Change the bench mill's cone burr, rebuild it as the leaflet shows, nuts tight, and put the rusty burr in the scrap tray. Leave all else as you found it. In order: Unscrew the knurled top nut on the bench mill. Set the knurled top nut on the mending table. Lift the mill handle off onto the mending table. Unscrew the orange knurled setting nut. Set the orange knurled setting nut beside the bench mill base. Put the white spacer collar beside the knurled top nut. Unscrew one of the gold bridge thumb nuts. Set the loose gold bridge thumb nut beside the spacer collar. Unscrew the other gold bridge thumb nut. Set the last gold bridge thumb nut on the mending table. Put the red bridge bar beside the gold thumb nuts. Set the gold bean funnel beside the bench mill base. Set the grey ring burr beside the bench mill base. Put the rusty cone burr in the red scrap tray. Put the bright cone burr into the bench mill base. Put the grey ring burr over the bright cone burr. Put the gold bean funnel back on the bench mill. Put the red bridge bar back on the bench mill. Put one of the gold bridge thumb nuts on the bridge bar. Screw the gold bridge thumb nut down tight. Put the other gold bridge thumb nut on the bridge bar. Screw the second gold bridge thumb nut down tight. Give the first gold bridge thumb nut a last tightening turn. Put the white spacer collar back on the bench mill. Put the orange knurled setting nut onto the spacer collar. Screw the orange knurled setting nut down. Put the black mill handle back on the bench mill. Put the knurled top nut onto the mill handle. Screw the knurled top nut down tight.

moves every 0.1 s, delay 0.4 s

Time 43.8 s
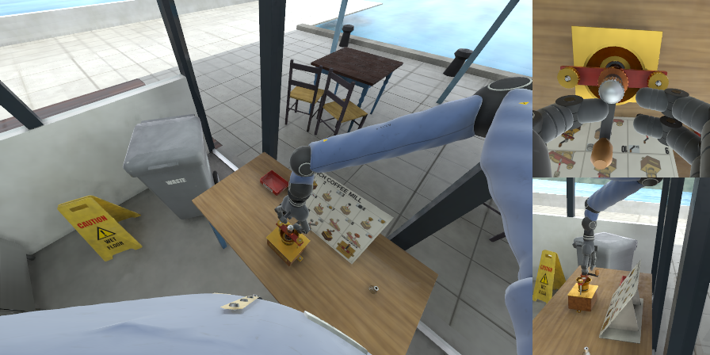C551 R527690340500600500431500572026t500476658i515524660m485524660e623556340

R514499501
R525499503
R524499514
R513500526e512493494
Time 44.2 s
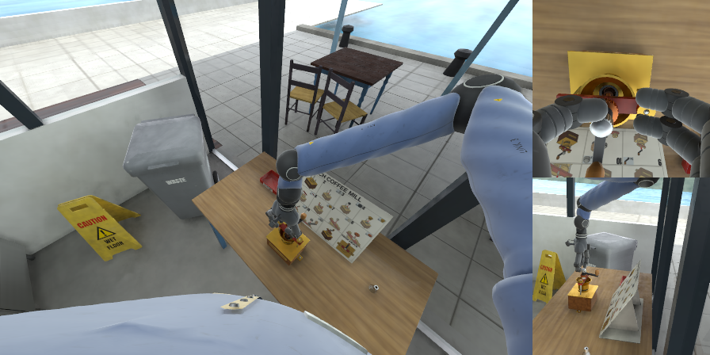C551 R517688339500600500431500572027t500475659i515524660m485524660e613556346

R501500526t500504498
R502499507
R507498483t500502499
R495498470
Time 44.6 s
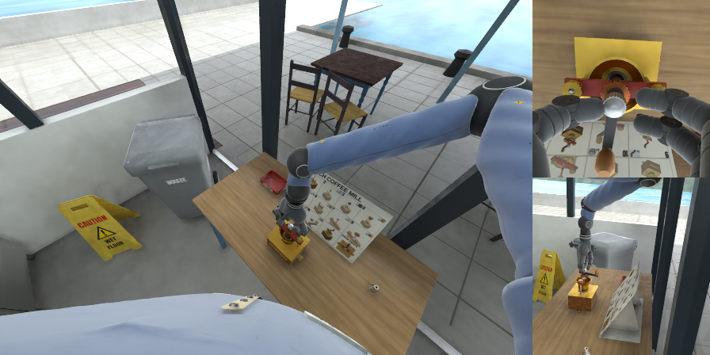C551 R525688342500600500431500572029t500472660i515524660m485524660e620556343

R478498471t500499501
R482499488
R499500506e502498499
R511500516e514495493
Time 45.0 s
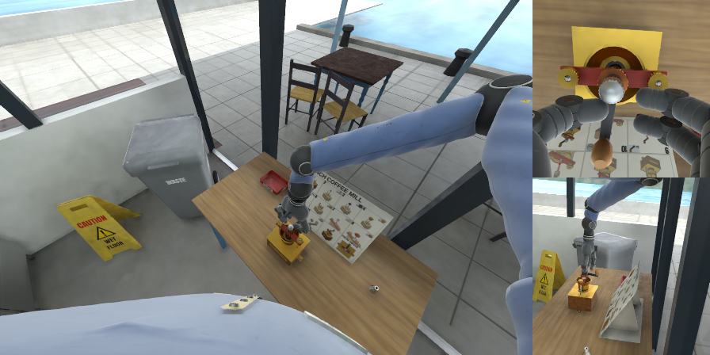C551 R527689341500600500431500572026t500476658i515524660m485524660e622555341

R512499519e513495493
R504499522t500503499
R497499520t500504498
R502499501t500504498
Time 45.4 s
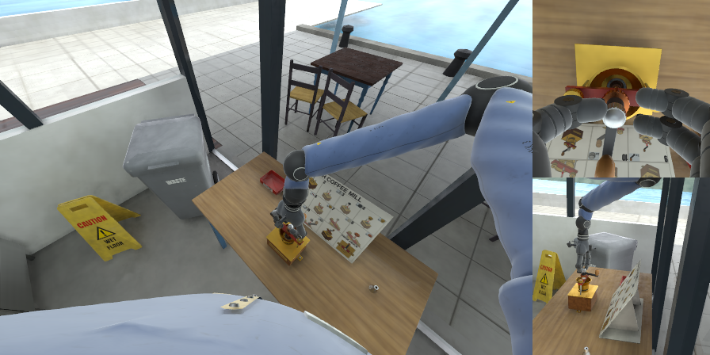C551 R523689338500600500430500572028t500473660i515524660m485524660e618556343

R510498481
R505498475
R494499481t500499500
R490500491
